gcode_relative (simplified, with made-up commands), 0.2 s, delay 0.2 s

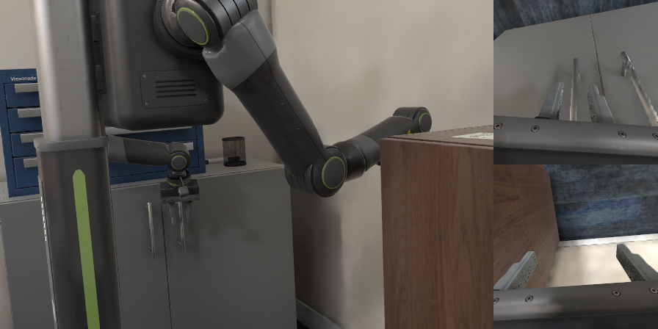R 579 -108 687, 2 0 -100, 0 100 0, 110. L 240 516 615, 9 34 -94, -97 26 0, 33. Camera -227 -1019 989, 41 90 -14, 91 -42 -6

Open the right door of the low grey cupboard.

T2 G91 G1 X0.5 Y2.0 Z-0.1
